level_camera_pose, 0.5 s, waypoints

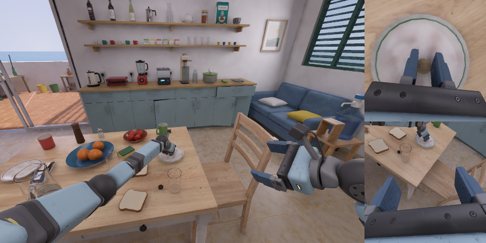R 229 275 309, -53 40 75, 63 -40 66, 94. L -77 621 802, 24 80 55, 92 0 -39, 25. Camera 663, 0 45 89, 100 0 0
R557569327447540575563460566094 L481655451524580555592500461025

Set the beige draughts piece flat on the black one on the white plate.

L481656450524580555592500461050
